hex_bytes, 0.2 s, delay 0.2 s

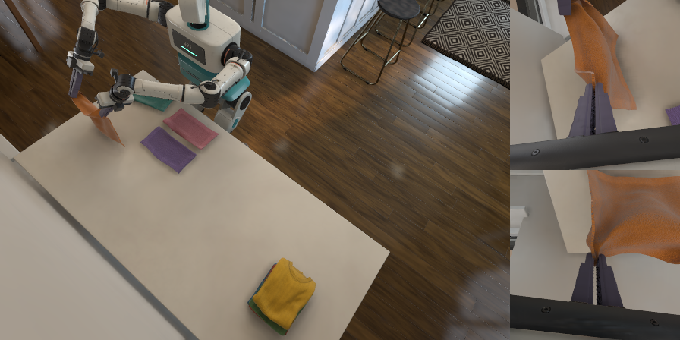R -704 1101 934, -37 75 -54, 72 -13 -68, 6. L -548 1091 829, -60 80 8, 68 44 59, 3. Base. Camera 2128, 8 88 47, 100 -9 0

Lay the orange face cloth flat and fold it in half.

8367FB7147AE8067EFF6A85F84876F7D584F75CFF3800800800
